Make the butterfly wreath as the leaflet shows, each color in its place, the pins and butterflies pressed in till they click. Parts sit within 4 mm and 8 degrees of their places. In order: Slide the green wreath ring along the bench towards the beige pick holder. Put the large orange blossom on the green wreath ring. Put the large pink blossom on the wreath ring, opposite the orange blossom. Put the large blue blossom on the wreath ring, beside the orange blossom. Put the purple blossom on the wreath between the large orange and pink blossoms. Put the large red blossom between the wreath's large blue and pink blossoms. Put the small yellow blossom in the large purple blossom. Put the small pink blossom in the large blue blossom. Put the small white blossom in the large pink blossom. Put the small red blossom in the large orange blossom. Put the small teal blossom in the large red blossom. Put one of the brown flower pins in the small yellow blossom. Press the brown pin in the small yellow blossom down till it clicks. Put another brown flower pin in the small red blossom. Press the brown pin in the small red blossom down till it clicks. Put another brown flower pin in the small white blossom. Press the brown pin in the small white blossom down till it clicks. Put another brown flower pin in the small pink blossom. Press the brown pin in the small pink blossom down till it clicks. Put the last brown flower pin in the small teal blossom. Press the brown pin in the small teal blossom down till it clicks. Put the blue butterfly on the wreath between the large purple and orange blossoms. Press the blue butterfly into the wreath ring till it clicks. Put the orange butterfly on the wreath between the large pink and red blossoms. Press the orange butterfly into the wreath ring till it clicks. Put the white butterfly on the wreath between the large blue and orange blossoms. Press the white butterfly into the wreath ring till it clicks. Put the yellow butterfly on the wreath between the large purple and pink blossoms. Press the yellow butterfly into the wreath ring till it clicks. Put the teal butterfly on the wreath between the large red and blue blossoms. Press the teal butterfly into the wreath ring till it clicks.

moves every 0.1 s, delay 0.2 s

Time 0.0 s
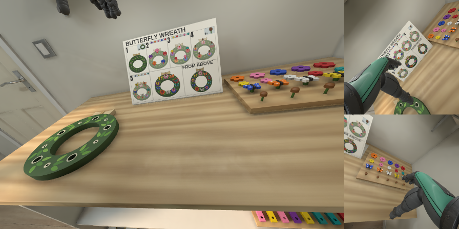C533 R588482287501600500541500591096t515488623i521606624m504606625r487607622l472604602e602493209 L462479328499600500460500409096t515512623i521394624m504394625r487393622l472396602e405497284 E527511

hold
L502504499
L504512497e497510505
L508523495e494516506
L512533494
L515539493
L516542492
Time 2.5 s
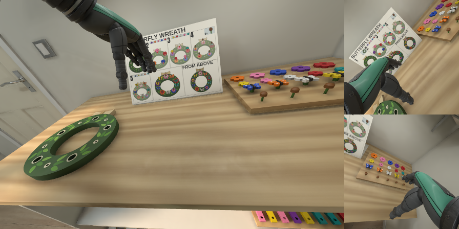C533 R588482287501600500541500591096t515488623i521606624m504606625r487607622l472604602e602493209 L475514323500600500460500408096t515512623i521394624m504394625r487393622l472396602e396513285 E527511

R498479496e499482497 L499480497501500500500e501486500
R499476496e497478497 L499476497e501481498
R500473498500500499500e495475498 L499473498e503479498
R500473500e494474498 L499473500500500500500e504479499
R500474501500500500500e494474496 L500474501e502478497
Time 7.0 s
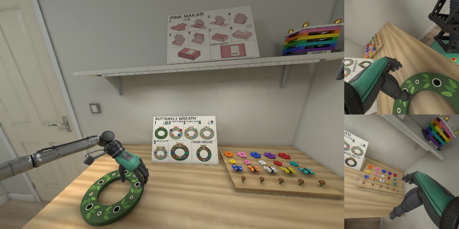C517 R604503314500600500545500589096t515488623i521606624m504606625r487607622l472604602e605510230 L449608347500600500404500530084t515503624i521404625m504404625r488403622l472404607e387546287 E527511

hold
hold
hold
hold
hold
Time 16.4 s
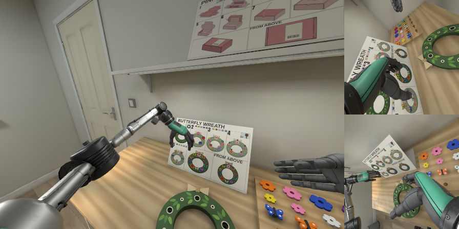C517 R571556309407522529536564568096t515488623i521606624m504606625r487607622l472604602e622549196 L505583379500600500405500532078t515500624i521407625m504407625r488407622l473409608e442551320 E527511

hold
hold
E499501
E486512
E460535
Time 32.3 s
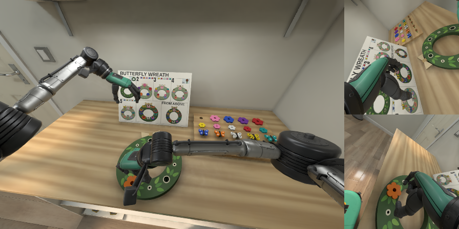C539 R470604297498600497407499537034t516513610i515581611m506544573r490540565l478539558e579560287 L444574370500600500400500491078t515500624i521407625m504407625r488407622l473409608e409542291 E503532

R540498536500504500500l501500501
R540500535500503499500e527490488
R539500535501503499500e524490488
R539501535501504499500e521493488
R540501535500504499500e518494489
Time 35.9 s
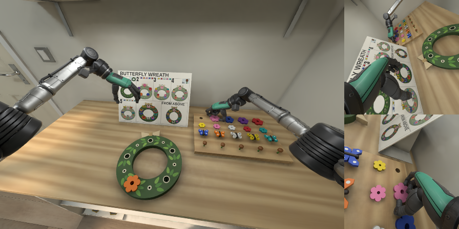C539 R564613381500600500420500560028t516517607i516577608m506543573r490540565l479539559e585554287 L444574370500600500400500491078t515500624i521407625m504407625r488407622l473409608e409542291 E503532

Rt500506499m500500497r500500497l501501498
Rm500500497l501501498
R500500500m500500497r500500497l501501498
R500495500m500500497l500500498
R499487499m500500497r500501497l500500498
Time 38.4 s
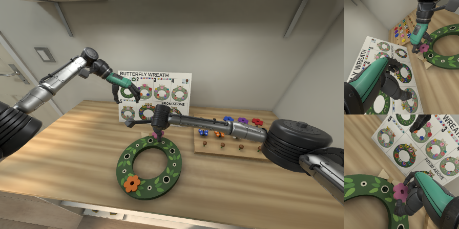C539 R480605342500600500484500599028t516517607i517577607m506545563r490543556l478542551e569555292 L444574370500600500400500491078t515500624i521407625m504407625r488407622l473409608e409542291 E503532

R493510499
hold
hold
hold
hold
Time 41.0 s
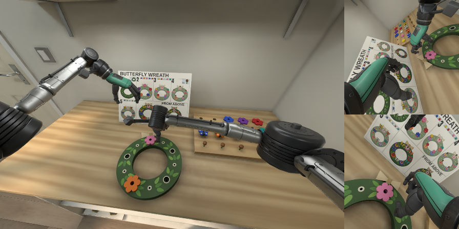C539 R488604346498600501499499600034t516513611i515581612m506543574r490540563l479539559e570556291 L444574371500600500400500491078t515500624i521407625m504407625r488407622l473409608e409542291 E503532

R547500516499518499500r500500502e520499494
R545500515499518499500e517499495
R544500514500519499500r500500501e514499495
R542500514500519499500e512498495
R541500514500518499500e510498496
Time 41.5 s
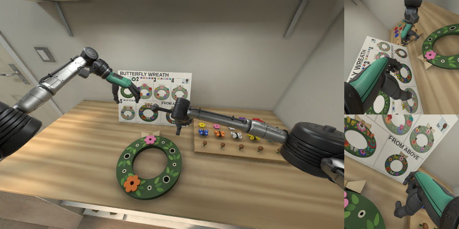C539 R514604354499600501533500594034t516513611i515581612m506543574r490540565l478539560e581555288 L444574370500600500400500491078t515500624i521407625m504407625r488407622l473409608e409542291 E503532

R541500514500518500500e510499496
R541499513500518500500e508499497
R541499514500519499500e506498498
R542500514500519499500e505498498
R543500514500518499500e504498498
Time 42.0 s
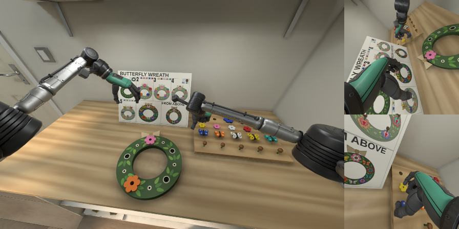C539 R536604362499600501563500577034t516513611i515581612m506543574r490540566l478539560e586554286 L444574370500600500400500491078t515500624i521407625m504407625r488407622l473409608e409542291 E503532

R545500515500518499500e503497499
R547500516501518499500
R549500517501517500500
R551500517500516500500
R551502517500513499500
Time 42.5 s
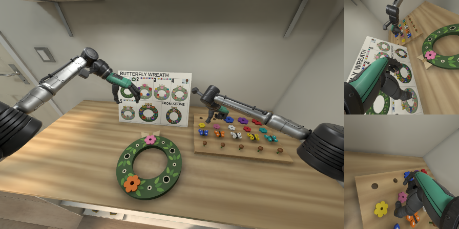C539 R562604371500600502586499552034t516513611i515581612m506543574r490540566l478539560e588553286 L444574370500600500400500491078t515500624i521407625m504407625r488407622l473409608e409542291 E503532

R547505516500509499500
R535509511
R521512507
R509509503
hold
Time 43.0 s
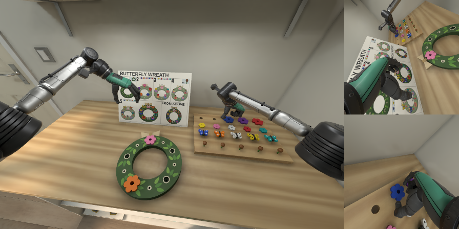C539 R583608378500600501592499539034t516513611i515581612m506543574r490540566l478539560e587553286 L444574370500600500400500491078t515500624i521407625m504407625r488407622l473409608e409542291 E503532

hold
hold
hold
R500507499501500500500e501500500
R499513499t500502497i500497496
R499510499501500500500t501505496i501495496
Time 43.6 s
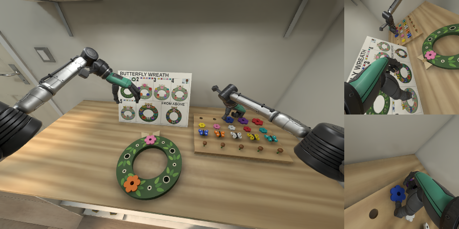C539 R584609378501600501592499539034t516513611i515581612m506543574r490540566l478539560e587554286 L444574370500600500400500491078t515500624i521407625m504407625r488407622l473409608e409542291 E503532

R499506499
R500503500t501504498i501496499
R500503500t500501500i500499500
Rt500503499i500496499m500500499r500500499l501500499
Rt500505499i501494498m500500497r500500497l501500497
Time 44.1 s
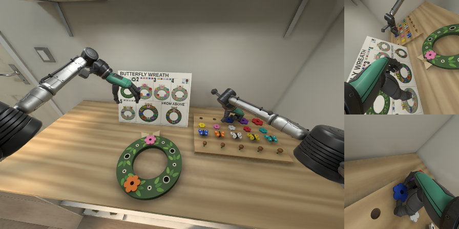C539 R584613378501600502592498539028t517517607i516577608m506543574r490540566l478539560e586555286 L444574371500600500400500491078t515500624i521407625m504407625r488407622l473409608e409542291 E503532

Rt500506499i501493498
Rm500500497r500500497
Rm500500497r500500497l501501497
Rm500500497
R500500499m500500497r500500497
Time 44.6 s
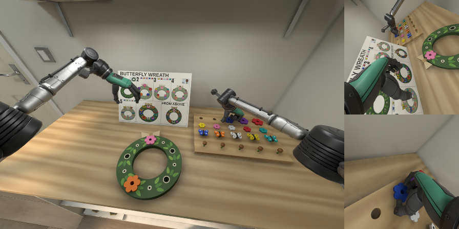C539 R583613378501600503592498539028t516517607i516577607m506544571r490540563l479539557e586555286 L444574371500600500400500491078t515500624i521407625m504407625r488407622l473409608e409542291 E503532

R500494499m500500497r500501497l500500498
R500487499
R496478496500498500500m500500497r500501497l500500498
R489474490500496500500
R478477480500493500500
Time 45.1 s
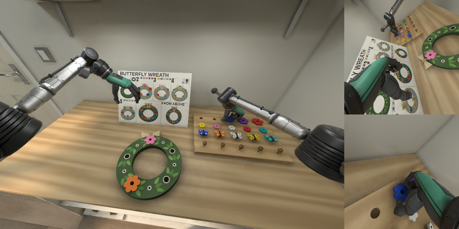C539 R583610377501600502592498540028t516517607i516577607m506544566r490541558l479540553e589553285 L444574370500600500400500491078t515500624i521407625m504407625r488407622l473409608e409542291 E503532

R468484470500490500500m500501498r500501499l500501499e522496487
R464492465499487500500
R463497465499485500500
R462500465499483501500
R463500465499482501500
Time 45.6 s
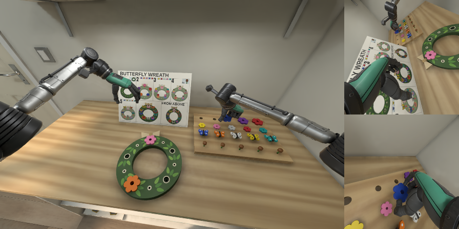C539 R570601366501600503585498553028t516517607i516577607m506544563r490542556l478541552e597552280 L444574371500600500400500491078t515500624i521407625m504407625r488407622l473409608e409542291 E503532

R464500466499482500500
R465500468499482500500e507499494
R466501469499482500500e505498496
R467500469499483500500
R467500469499483501500
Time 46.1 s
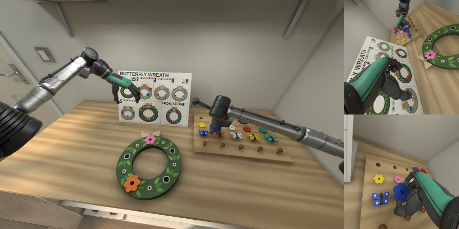C539 R549601346500600502560498580028t516517607i516577607m506545563r490542556l478541551e604553275 L444574371500600500400500491078t515500624i521407625m504407625r488407622l473409608e409542291 E503532

R467500470499482501500
R467500469500482500500
R466499469500482500500
R465499468499482500500e494501506
R464500467499483500500e491501508
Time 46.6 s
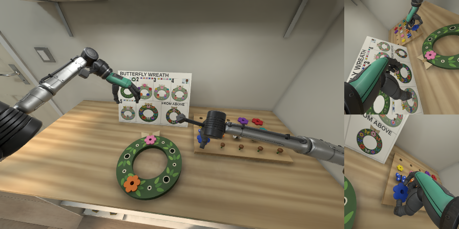C539 R530601329500600502531498595028t516517607i516577607m506545563r490542556l478541551e603555274 L444574371500600500400500491078t515500624i521407625m504407625r488407622l473409608e409542291 E503532

R463500466500484500500e487504509
R462499465500484501500e484506510
R462500465499485501500e480507513
R462502465499487500500e475508515
R464507467500490500500
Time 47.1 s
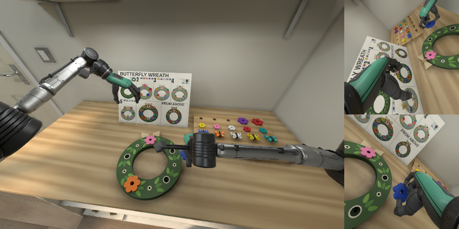C539 R510601310499600501500499600028t516517607i516577607m506545563r490542556l478541551e595557280 L444574371500600500400500491078t515500624i521407625m504407625r488407622l473409608e409542291 E503532

R468514470500494500500
R479519479499497500500
R490518490
R497512497
R499504500500500501500
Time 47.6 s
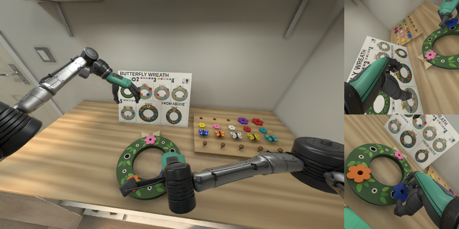C539 R495608296500600500486500599028t516517607i516577607m506545563r490542556l478541551e583564284 L444574371500600500400500491078t515500624i521407625m504407625r488407622l473409608e409542291 E503532

R500500500
hold
hold
R500501500500499501500
R500503500500498502500
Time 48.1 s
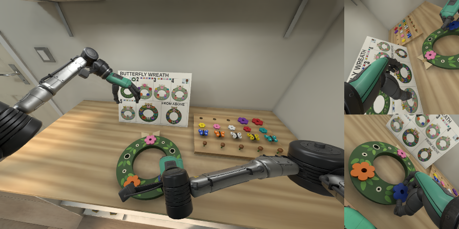C539 R494610295499600500486499599028t516517607i516577607m506545563r490542556l478541551e583565284 L444574370500600500400500491078t515500624i521407625m504407625r488407622l473409608e409542291 E503532

R501505500
R501506500
R500506500
R499504500t500505499i501495499r500501500
R500500500t500502500i500498500
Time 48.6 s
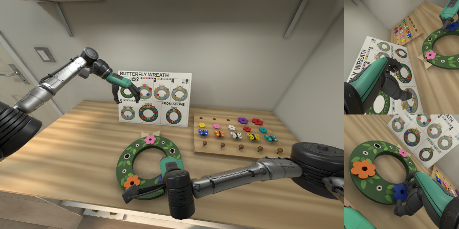C539 R494613295497600500485499599028t516517607i516577607m506545563r490542556l478541551e584566282 L444574370500600500400500491078t515500624i521407625m504407625r488407622l473409608e409542291 E503532

R500498500t500499500i500501500r500499500
R500497500t500498500r500499500
Ri500502501
Rt499496503i499503503m500499503r500499502l500499502
Rm500499507r500499504l501497503
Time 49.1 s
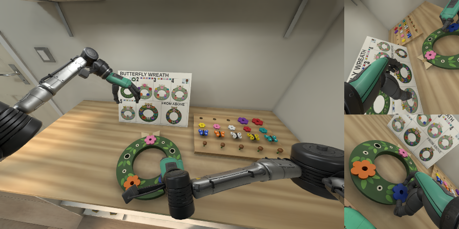C539 R494613295497600500485499599030t516516607i516578608m506545563r490542556l478541551e584566283 L444574370500600500400500491078t515500624i521407625m504407625r488407622l473409608e409542291 E503532

R500499500t499498502m500499509l500499505
R500494500r500500506l500499503e500494503
R501488500i500500501m500500505l500500503
R508480505500501500500t500500501r500500504
R517476512500504500500l501500502
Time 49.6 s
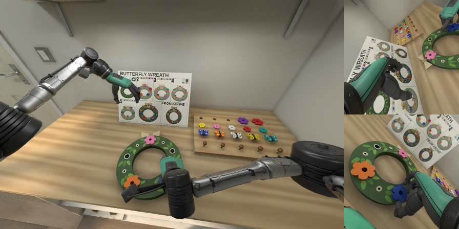C539 R494610295497600500485499599034t515513610i515580611m506543572r491540563l478539556e584564283 L444574371500600500400500491078t515500624i521407625m504407625r488407622l473409608e409542291 E503532

R529481521500508500500r500500502l501500502
R539489528500510499500
R544495532500513499500e531487484
R544499532500515500500l500500501e528488483
R544500532500516500500e524491483
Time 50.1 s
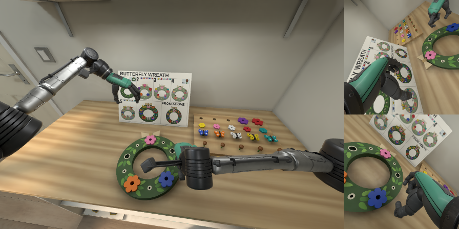C539 R508602306498600501497499600034t515513611i515580611m506543574r491541566l479539559e594559280 L444574371500600500400500491078t515500624i521407625m504407625r488407622l473409608e409542291 E503532

R544500531500517499500e519493485
R543500531501518499500e515494488
R542500531501518499500e512494490
R542500531500519499500
R541500530500519499500
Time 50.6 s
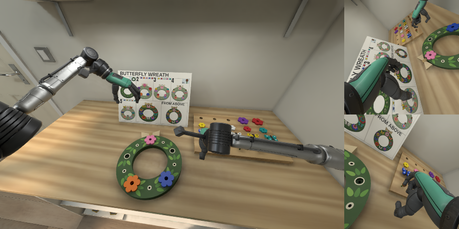C539 R535602325498600502532499595034t515513611i515580611m506543574r491541566l479539560e608553270 L444574370500600500400500491078t515500624i521407625m504407625r488407622l473409608e409542291 E503532

R541500529500518500500
R541500529500518500500
R541500529500519499500
R541500530500519499500e498496504
R542499531501518499500e497495505
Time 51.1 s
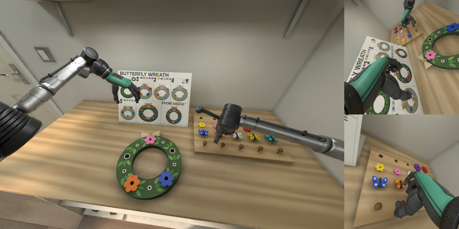C539 R557602341499600501563500577034t515513611i515580611m506543574r491541566l479539560e610552268 L444574370500600500400500491078t515500624i521407625m504407625r488407622l473409608e409542291 E503532

R543499532501517499500e495497506
R543500532500516499500e493498508
R543500532500516499500
R543500531501515499500
R543501531501512500500
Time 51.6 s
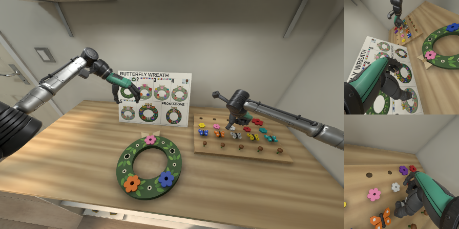C539 R581602359500600501585499553034t515513611i515580611m506543574r491541566l479539560e606551273 L444574371500600500400500491078t515500624i521407625m504407625r488407622l473409608e409542291 E503532

R542505531501509500500
R539508529501506499500
R528513521500503499500
R515516512
R506512505
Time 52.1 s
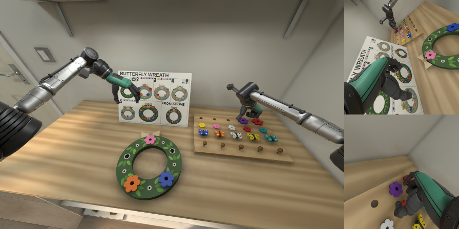C539 R601604373500600501592499539034t515513611i515580611m506543574r491541566l479539560e599551279 L444574370499600500400500491078t515500624i521407625m504407625r488407622l473409608e409542291 E503532

R501504501
hold
hold
hold
R499508500501500500500
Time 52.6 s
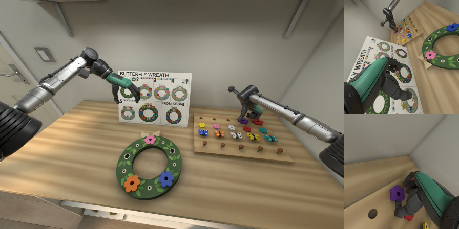C539 R604608375501600501592499539034t515513611i515580611m506543574r491541566l479539560e596552281 L444574371500600500400500491078t515500624i521407625m504407625r488407622l473409608e409542291 E503532

R499514499t501502496i501498496
R499512499t501504496i501496496
R500506499i501496497
R500503499t500505498i500496499
R500502500t500501500i500499500
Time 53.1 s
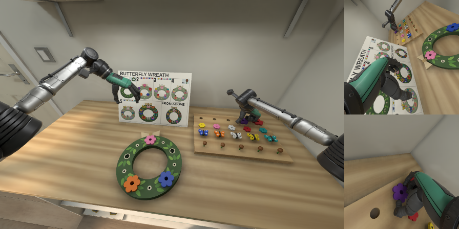C539 R603613375501600502592499539029t516516607i516577608m506543574r491541566l479539560e596554280 L444574370500600500400500491078t515500624i521407625m504407625r488407622l473409608e409542291 E503532

Rt499503499i500497499m500500499r500500499l500501499
Rt500505499i501494498m500500497r499500497l500500498
R501501499t500506499i501493498l501500497
Rm500500497r500500497l501500497e502497500
Rm500500497r500500497
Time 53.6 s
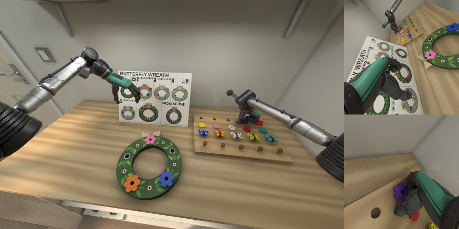C539 R603613375501600502592499539028t517518607i516577607m506543572r490540564l479539558e596555280 L444574371500600500400500491078t515500624i521407625m504407625r488407622l473409608e409542291 E503532

R501501500m500500497l501500497
Rm500500497r500500497
R501500500
R501494500m500500497r500501497l500500498
R500487499
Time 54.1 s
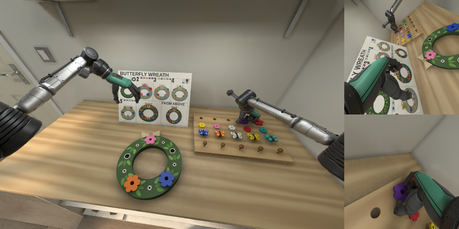C539 R603613375501600502592499539028t517517607i516577607m506543567r490540560l480539554e596554281 L444574370500600500400500491078t515500624i521407625m504407625r488407622l473409608e409542291 E503532

R493477497501499500500
R483472494501497500500m500501498r500501498l500501499
R468476489500494500500
R455485484499491500500
R449494481499490500500m500501499r499501499l500501499e505499496
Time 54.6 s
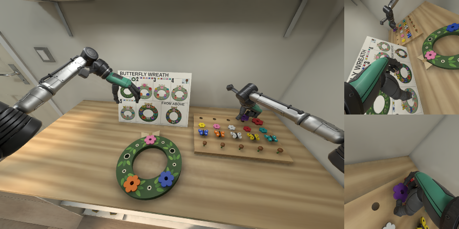C539 R596603372501600503590498544028t517517607i516577607m506544564r490542557l479540552e600551278 L444574370500600500400500491078t515500624i521407625m504407625r488407622l473409608e409542291 E503532

R448498481499489500500e502499498
R448499481499487500500e500501500
R447500480499486501500e497503502
R447500481500486501500e495504503
R447500481500485501500e493503504
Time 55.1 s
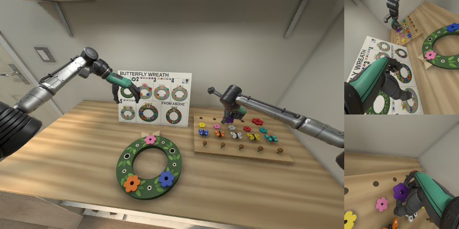C539 R568601362501600502578498562028t517517607i516577607m506545563r490542556l478541551e601551277 L444574370500600500400500491078t515500624i521407625m504407625r488407622l473409608e409542291 E503532

R447500480499484500500e491503506
R448500481499484500500e489503508
R448500482499484500500e487504509
R448499482500484501500e485503509
R448499481500483501500
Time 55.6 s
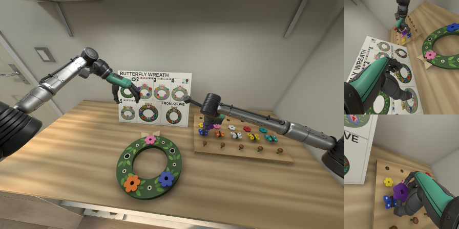C539 R542601353500600502559498581028t517517607i516577607m506545563r490542556l478541551e597553280 L444574370500600500400500491078t515500624i521407625m504407625r488407622l473409608e409542291 E503532

R448499480500483500500
R448500480499484500500
R448500481499484500500e476502512
R448500482500484501500e474500512
R448499481500485501500e472501511
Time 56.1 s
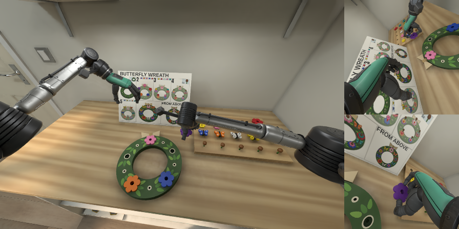C539 R511601341500600501529499596028t517517607i516577607m506545563r490542556l478541551e584555287 L444574370500600500400500491078t515500624i521407625m504407625r488407622l473409608e409542291 E503532

R448499481500486500500e469502510
R448500481500486500500e467502508
R448499481500487501500e466501507
R448499481500488501500e464501505
R448500480500489500500e461501504
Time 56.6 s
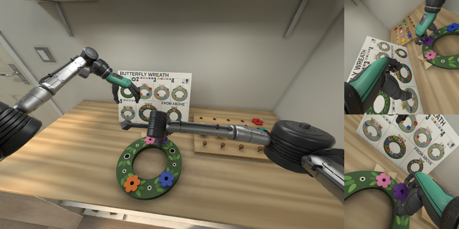C539 R482601331500600501502499600028t517517607i516577607m506545563r490542556l478541551e566556292 L444574371500600500400500491078t515500624i521407625m504407625r488407622l473409608e409542291 E503532

R449501480500491500500e459501501
R450507481500493501500e458503498
R454512483500496501500
R469518488
R485520494
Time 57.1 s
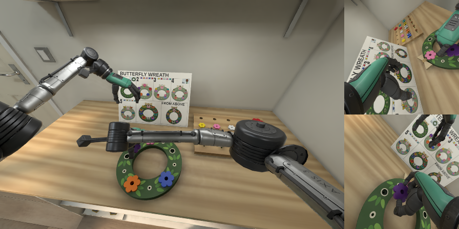C539 R455605321500600501487499599028t517517607i516577607m506545563r490542556l478541551e544557292 L444574370500600500400500491078t515500624i521407625m504407625r488407622l473409608e409542291 E503532

R496513498
R500504500
hold
R500500499500499500500
hold
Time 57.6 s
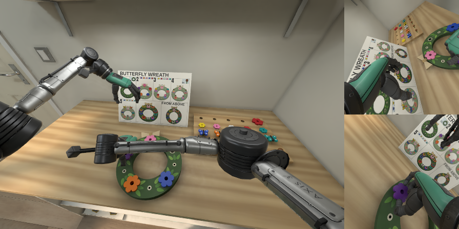C539 R450610319499600501487499599028t517517607i516577607m506545563r490542556l478541551e540559290 L444574370500600500400500491078t515500624i521407625m504407625r488407622l473409608e409542291 E503532

hold
hold
R500500501501499500500
R500502501501497501500
R500505500
R501507500
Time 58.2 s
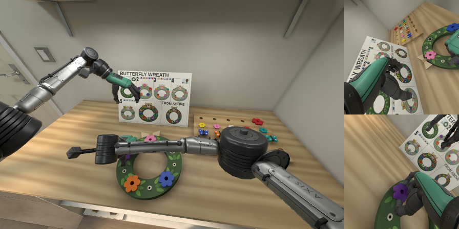C539 R450610319499600501485498599028t517517607i516577607m506545563r490542556l478541551e540559290 L444574370500600500400500491078t515500624i521407625m504407625r488407622l473409608e409542291 E503532

R500506500
R500504499t499505499i501495499l500501500
R500500499t499502500i500498500
R500497500t500499500i500501500l500499500
Rl500499500
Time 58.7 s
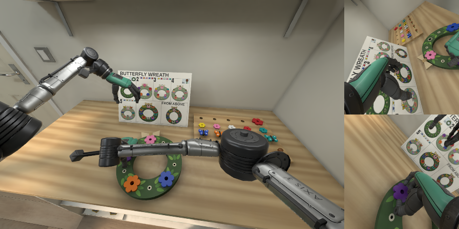C539 R450613319499600501483498599029t516517607i516577608m506545563r490542556l478542551e541561290 L444574370500600500400500491078t515500624i521407625m504407625r488407622l473409608e409542291 E503532

Rt500498500i499502501
Rt499496503i499503503m500499502r500499502l501500502
Rm500499505l501500503
R500498500m500500506r500498506l501498504
R500494500m500500506r500499504l501499505
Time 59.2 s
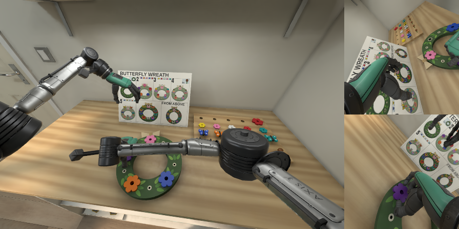C539 R450613319499600501483498599034t515513609i515580610m506544565r490542558l478541553e541561290 L444574370500600500400500491078t515500624i521407625m504407625r488407622l473409608e409542291 E503532

R502488500i500500501m500500506l500500503
R512483503500501499500m500499505r500500502l500500503e510490505
R525480508500503499500r500500502
R539485512500506500500l501499502
R549493515500508500500r500500502
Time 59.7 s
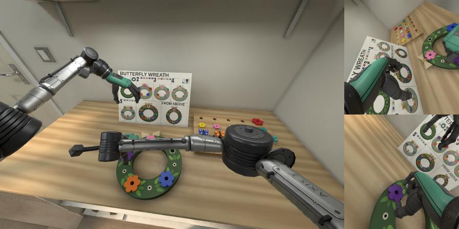C539 R456606321499600502486498599034t515513610i515581611m506544574r490541563l478539558e546557292 L444574371500600500400500491078t515500624i521407625m504407625r488407622l473409608e409542291 E503532

R553497516499509500500r500500502l501500501e543498501
R554499516499510500500e542497498
R553500516500512499500e539498495
R553500516500513499500r500500501e537498493
R553500517500513500500e536498491
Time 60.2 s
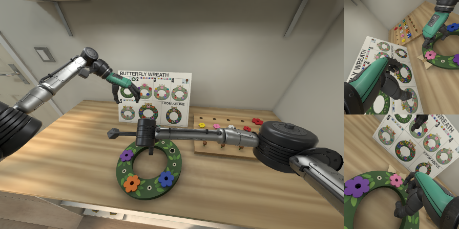C539 R484604330499600502504498600034t515513610i515581611m506544574r490541565l479539559e568557291 L444574370500600500400500491078t515500624i521407625m504407625r488407622l473409608e409542291 E503532

R553500517500514500500e534498490
R553500516500514499500e531497489
R553500516500515499500e529497488
R553499516500515499500e527497487
R553500516499516500500e525497487
